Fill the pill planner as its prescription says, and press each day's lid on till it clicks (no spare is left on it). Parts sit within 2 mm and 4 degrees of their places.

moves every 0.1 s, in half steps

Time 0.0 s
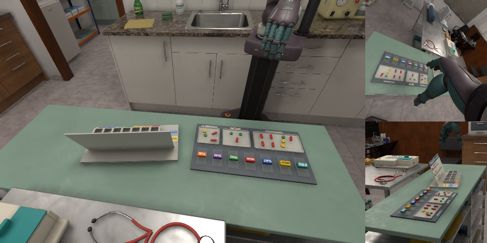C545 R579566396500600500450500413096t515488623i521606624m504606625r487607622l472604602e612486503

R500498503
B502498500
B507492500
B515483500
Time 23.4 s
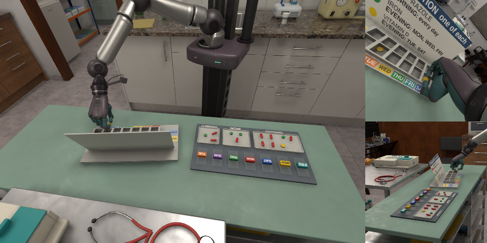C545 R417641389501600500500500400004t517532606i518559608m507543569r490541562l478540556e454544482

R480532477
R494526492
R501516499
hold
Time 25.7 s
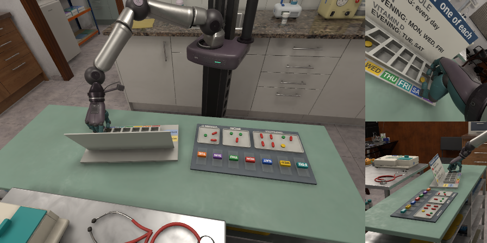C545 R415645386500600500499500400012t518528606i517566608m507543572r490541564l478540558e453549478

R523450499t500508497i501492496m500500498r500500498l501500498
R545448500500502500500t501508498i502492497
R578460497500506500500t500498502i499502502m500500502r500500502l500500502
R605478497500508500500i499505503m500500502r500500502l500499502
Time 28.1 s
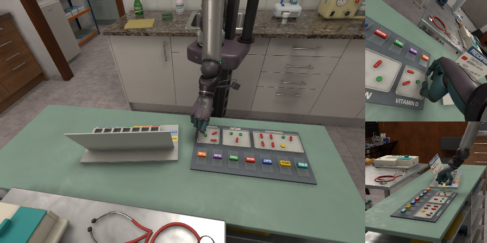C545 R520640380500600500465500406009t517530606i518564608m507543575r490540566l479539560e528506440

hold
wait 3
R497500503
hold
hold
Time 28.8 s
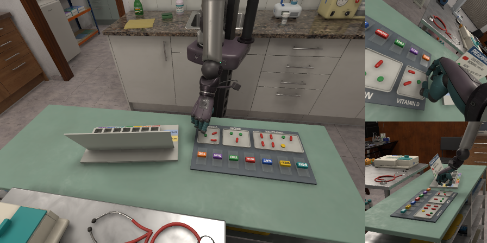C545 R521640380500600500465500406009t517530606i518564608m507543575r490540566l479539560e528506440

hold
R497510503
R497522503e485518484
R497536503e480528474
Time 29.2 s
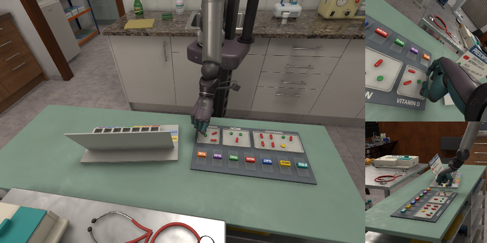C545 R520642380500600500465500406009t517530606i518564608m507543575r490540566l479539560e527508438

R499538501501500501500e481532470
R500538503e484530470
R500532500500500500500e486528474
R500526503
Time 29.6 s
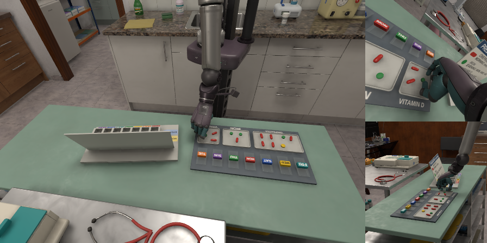C545 R520648380500600501465501406009t517530606i518564608m507543575r490540566l479539560e524513434

R499520501
hold
hold
hold
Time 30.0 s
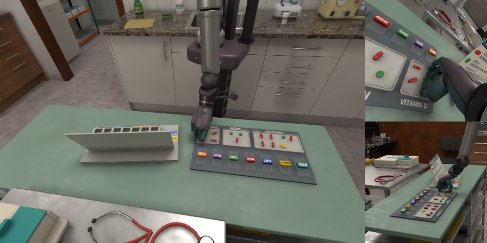C545 R520651380500600500465500406009t517530606i518564608m507543575r490540566l479539560e523515432

R500498503t500505500i501495500
hold
Ri500495500
Ri500495500
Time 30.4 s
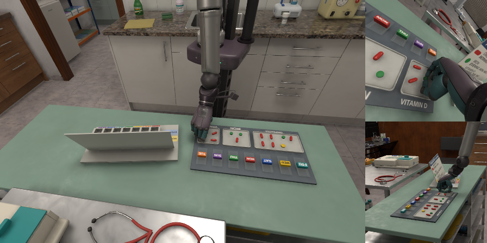C545 R520651380500600500465500406002t517534607i518559608m507543575r490540566l479539560e523515432

Rt500497500i500499500
Rt500498499i500498499m500501498r500500499l500500499
Rt500499499m500500497r500500498l500500498
Rt500502499i500498499r500500497l501500497
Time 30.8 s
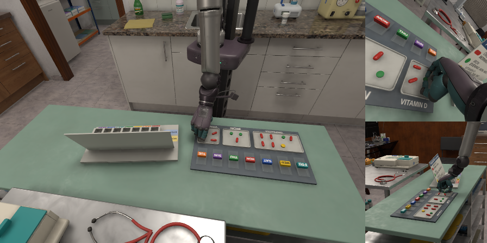C545 R520651380500600500465500406003t517532606i518558608m507543572r490540564l478539558e523515432

Rm500500497
Rr500501498l500501498
Rl500501499
Ri500498499m500500499
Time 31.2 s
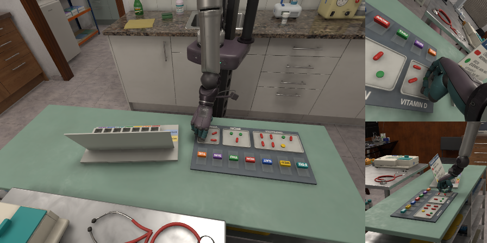C545 R520651380500600500465500406002t517534606i518558608m507544570r490541562l479540556e523515432

R499498501
R499488501
R497472503
R492452503
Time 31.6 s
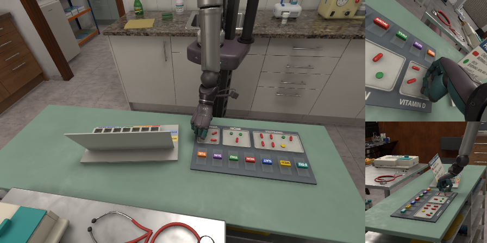C545 R520648380500600500465500406002t517534606i518557608m507544569r490541562l479540556e523514433

R479438505
R444446509
R409462512
R379482515
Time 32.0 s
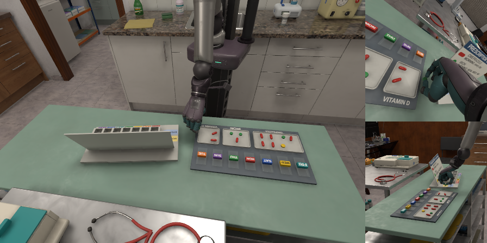C545 R510640381500600500465500406002t517534606i518557608m507544569r490541562l479540556e520507440

R366492515
R364498517
R364498517
R366498517
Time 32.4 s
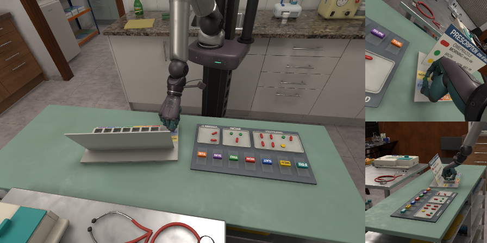C545 R486640383500600500465500406002t517534606i518557608m507544569r490541562l479540556e502508448

R372500517
R390510515
R411518512
R447528509
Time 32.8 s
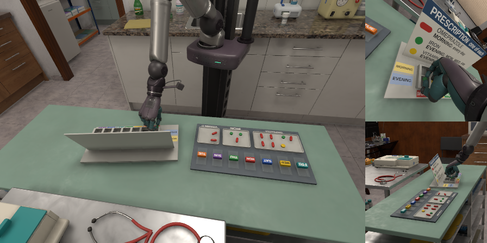C545 R468642386500600500465501406002t517534606i518557608m507544569r490541562l479540556e486513455

R475530504
R494522500
hold
R500502503
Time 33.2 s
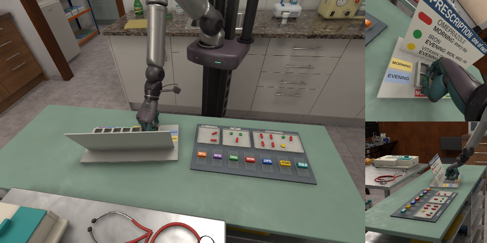C545 R466645386500600500465500406002t517534606i518557608m507544569r490541562l479540556e482517455

hold
hold
hold
Ri500499500
Rt500499500i500501500
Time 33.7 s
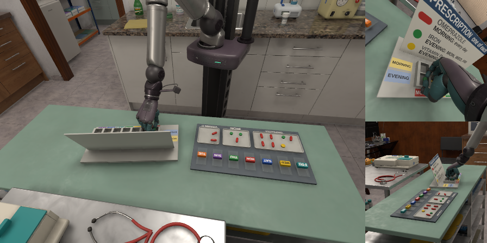C545 R466645386500600500465500406002t517534606i518557608m507544569r490541562l479540556e482517455

Rt500496501i500503500
Rt500494501i499505500
Rt500497500i499506500m500500502r500500502l500500501
Rm500500503l500500502
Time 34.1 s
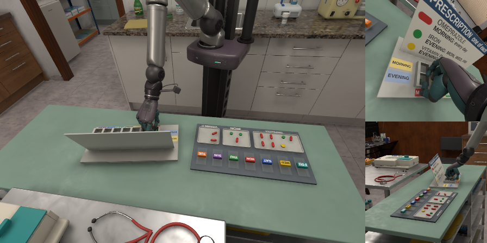C545 R466645386500600500465500406009t517529607i518562608m507544570r490541562l479540556e482517455

Rm500500504l500499503
Rr500500502
hold
Rm499500501
Rr500499501
hold
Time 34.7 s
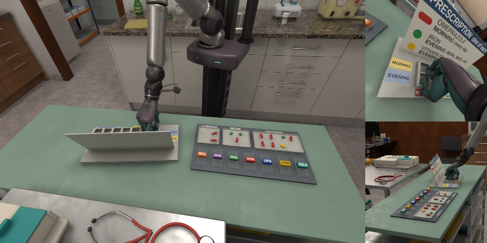C545 R466645386500600500465500406009t517530606i518564608m506543574r490540566l478539559e482517455

hold
R501484501
R504466501
R521452500500504500500
R547452499500508500500
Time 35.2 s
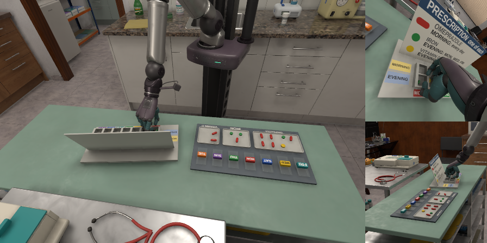C545 R467641386500600500465500406009t517530606i518564608m506543574r490540566l478539559e485514457

R581466497500518500500
R606482496500528500500e635460439
R620492495500536500500e655470432
R626496494500540500500e658480440
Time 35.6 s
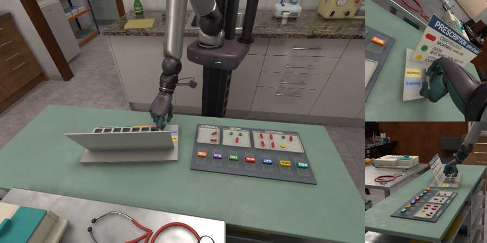C545 R483637385501600500452500412009t517530606i518564608m506543574r490540566l478539559e505506448

R627498496499542501500e655488453
R630498498500542500500e658496464
R630500498501542501500e653502476
R630498496500542500500
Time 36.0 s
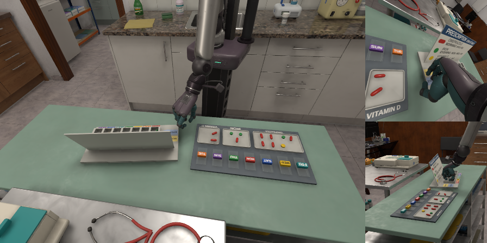C545 R505637384500600499432500427009t517530606i518564608m506543574r490540566l478539559e532505441

R630500496500542500500
R630502498501542499500
R629502500501540499500
R625502499501538499500
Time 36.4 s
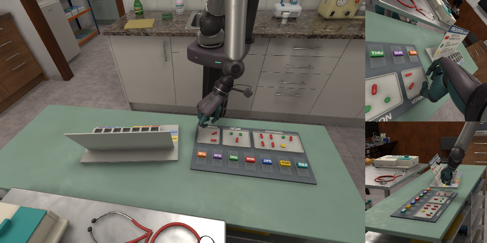C545 R527637382500600499416499446009t517530606i518564608m506543574r490540566l478539559e546506440

R612502501501528499500
R595506502501520499500
R569512500
R545520500
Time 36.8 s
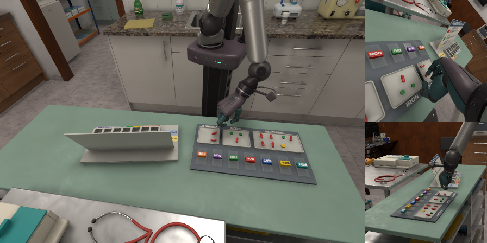C545 R545638382500600500409500458009t517530606i518564608m506543574r490540566l478539559e552510438

R524516500
hold
hold
hold
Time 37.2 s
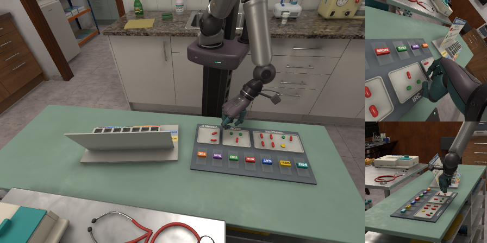C545 R548640382500600500409500458009t517530606i518564608m506543574r490540566l478539559e553512436

R499510501500498500500e511508497
R499522501500496500500
R500536503500492500500
R499540501500490500500
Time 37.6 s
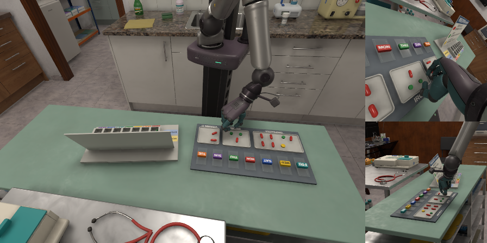C545 R548644382500600500410500456009t517530606i518564608m506543574r490540566l478539559e555514435

R499538501
R499534501
R500526503
R500518503
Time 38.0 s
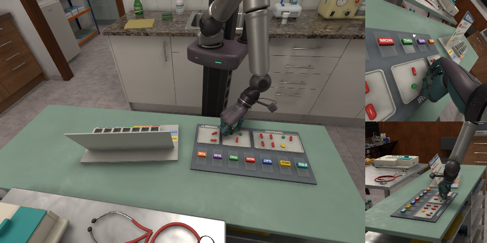C545 R548650382500600501411500454009t517530606i518564608m506543574r490540566l478539559e557518431

R500510503
hold
hold
Rt500505500i500495500
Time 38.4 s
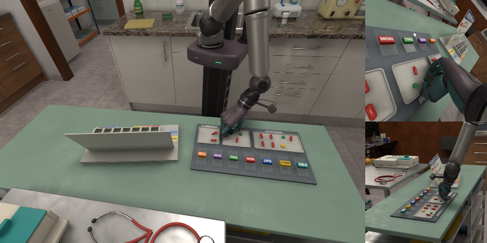C545 R548651382500600500411500454009t517530606i518564608m506543574r490540566l478539559e558519431

hold
Ri501495500
Ri501495500
Ri501495500
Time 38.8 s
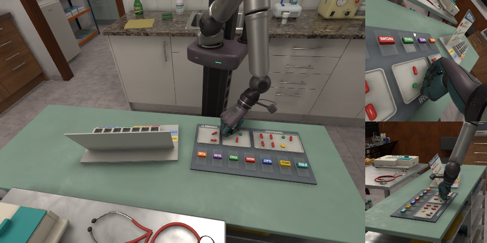C545 R548651382500600500411500454002t517534606i519559608m506543574r490540566l478539559e558519431

Rt500498500i500499500
Rt501499499i500499498m500500498r500500498l500500499
Rt501501499i500498499m500500497r500500497l500500498
Rt500503499
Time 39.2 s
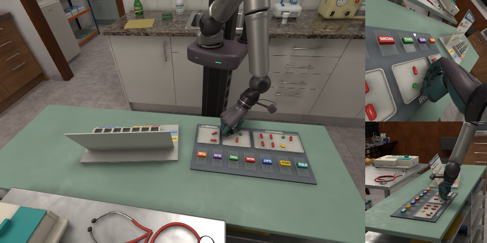C545 R548651382500600500411500454002t518533606i519557608m506543572r490540564l478539558e558519431

Rm500500497r500501498l501501498
Ri500498499
Rr499501499
R499496501t500501500l500500499
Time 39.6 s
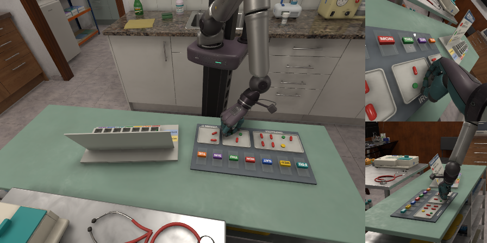C545 R548651382500600500411500454002t518534606i518558608m506543570r490541562l479540556e558519431

R499486501
R497474503
R495456503
R485442505t500502499r500500499
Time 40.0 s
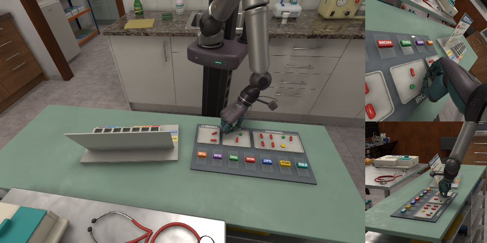C545 R547646382500600500411500454002t517534607i518557608m506543569r490541562l479540556e556516433

R454446510499496501500
R419460516499494501500e468460530
R391478520500490500500e466470523
R378490522500488500500
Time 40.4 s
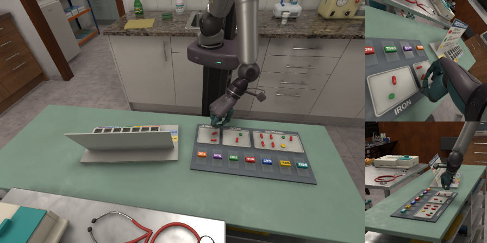C545 R534640384500600500413500450002t517534607i518557608m506543569r490541561l479540556e550509438

R372496523500486500500
R371498524500486500500
R370498523499486499500
R370498526499486499500
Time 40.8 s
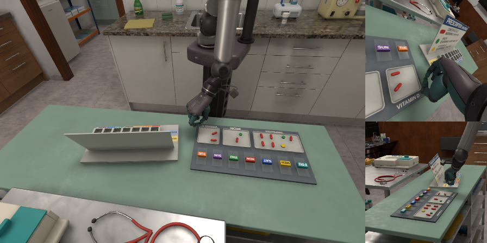C545 R511640387500600500418500443002t517534606i518557608m506543569r490541561l479540556e543507439

R371500527500484500500
R371498527500484500500
R371498524500484500500
R370498523500484500500
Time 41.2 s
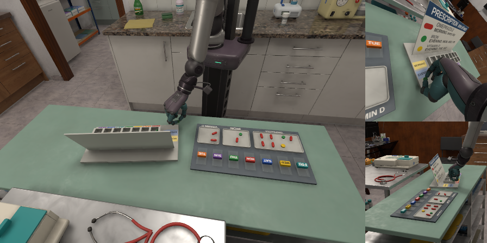C545 R489640392501600500424501436002t517534606i518557608m506543569r490541561l479540556e528507440

R369498520499484501500
R371498519499484501500
R370498513499484501500
R370498507500486500500
